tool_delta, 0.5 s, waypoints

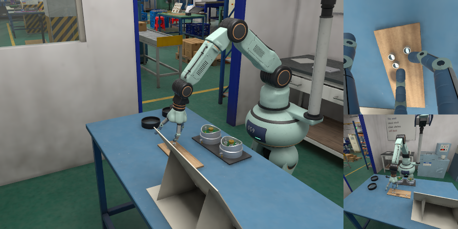R 5 683 1325, -16 99 3, 96 17 -22, 72, tips 0 -86 146, 20 11 147, -19 11 147. Base. Camera 749, 0 39 92, 100 0 0

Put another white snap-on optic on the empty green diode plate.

R512499537500501500501t500498499i500499500m500500500 B500500500
